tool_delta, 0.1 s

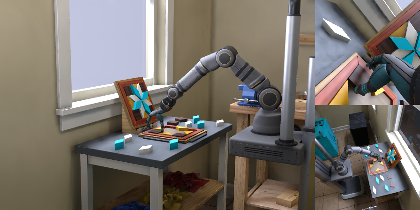R -8 485 2103, 0 100 2, -87 0 49, 62, tips 12 2 104, 18 76 106, 3 77 105. Base. Camera 527, 0 17 99, 100 -1 0

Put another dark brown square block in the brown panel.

R460499484500502496503t501499500i500502500m500501500 B500500500
